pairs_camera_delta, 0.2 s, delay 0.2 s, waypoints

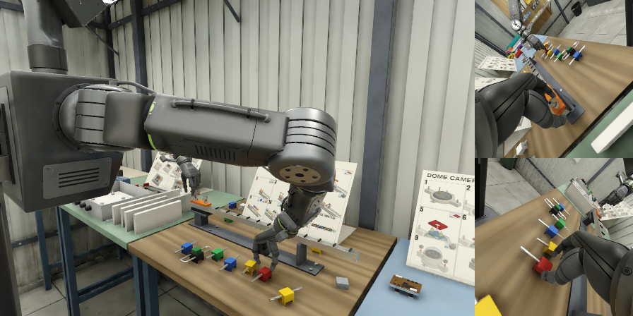R 76 286 745, 1 99 17, -75 -11 65, 20, tips 13 17 105, 13 62 105, 6 36 62, -8 34 55, -18 33 50. L -194 135 1107, 1 98 17, -63 -13 76, 24, tips 13 -14 104, 12 -65 105, 6 -36 62, -8 -34 55, -18 -33 50. Base. Camera 454, -1 -99 -17

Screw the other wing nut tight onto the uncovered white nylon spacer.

R: position x=+0 y=+0 z=+0 grip=+1 thumb thumb_x=+0 thumb_y=+0 thumb_z=+0 index index_x=+0 index_y=+0 index_z=+0 middle middle_x=+0 middle_y=+0 middle_z=+0 ring ring_x=+0 ring_y=+0 ring_z=-1 little little_x=+0 little_y=+0 little_z=-1 | L: position x=+0 y=-4 z=+25 rotation rx=-1.3 ry=+0.0 rz=-0.2 grip=+1 thumb thumb_x=+0 thumb_y=+0 thumb_z=+0 index index_x=+0 index_y=+0 index_z=+0 middle middle_x=+0 middle_y=+0 middle_z=-1 ring ring_x=+0 ring_y=+0 ring_z=-1 little little_x=+0 little_y=+0 little_z=+0 | base forward=+0 left=+0 turn_left=+0.1
